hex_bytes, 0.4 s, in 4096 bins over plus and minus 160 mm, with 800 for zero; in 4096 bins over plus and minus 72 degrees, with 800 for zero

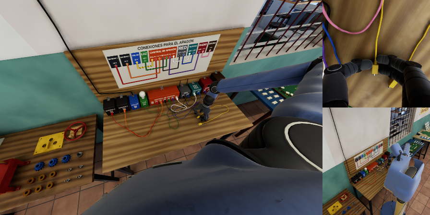R 354 878 521, -2 100 -2, 66 0 -75, 10, tips 0 -20 158, 15 9 159, -15 16 160. Base. Head -20 54. Camera 879, 0 81 58, 100 0 0

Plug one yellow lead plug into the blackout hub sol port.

800800800800800800FFF8008597E18007EB7E98007BC7E2800800800800800
